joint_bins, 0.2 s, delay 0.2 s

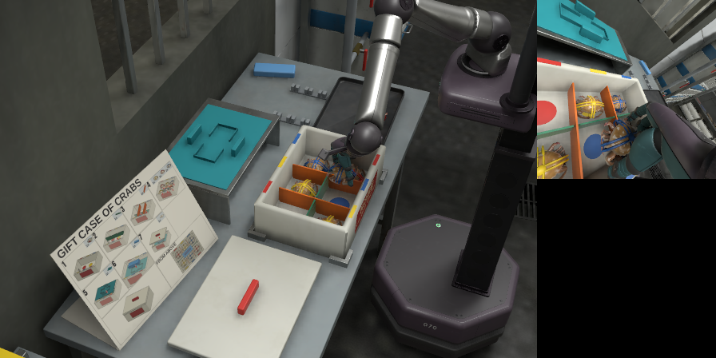R joints -43 66 43 77 115 -89 -33, 334 420 154, -8 -7 -99, 68 -73 0, 58, tips 15 -3 125, 15 95 126, 6 45 63, -10 43 56, -22 42 51. Torso joints 825. Base. Camera -12 1779 1429, 28 -67 -69, -92 -39 0

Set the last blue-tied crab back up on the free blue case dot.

126 134 125 128 123 133 131 113 128 128 128 128 128 128 128 128 128 128 128 128 128 128 128 128 128 128 128
